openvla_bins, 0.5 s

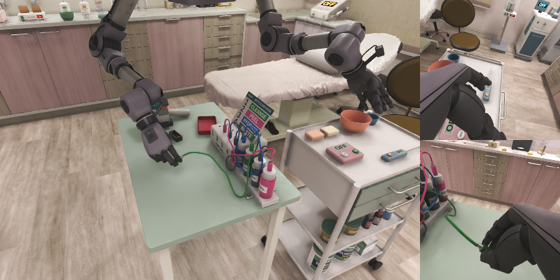R -108 60 840, 42 64 64, 30 57 -76, 8, tips 14 33 124, 21 56 126, 5 56 125, -12 42 56, -28 40 51. L 528 -97 781, 36 93 -10, -68 19 -71, 96, tips 15 12 123, 26 -105 124, 5 -106 125, -16 -106 122, -40 -102 103. Base. Camera 623, 0 -82 -57

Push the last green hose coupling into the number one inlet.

176 62 193 162 167 44 0 128 128 128 128 128 128 128 128 128 128 128 128 128 128 128 128 128 128 128 128 128 255 128 128 128 128 128 128 128 128 128 128 128 128 128 128 128 128 128 128
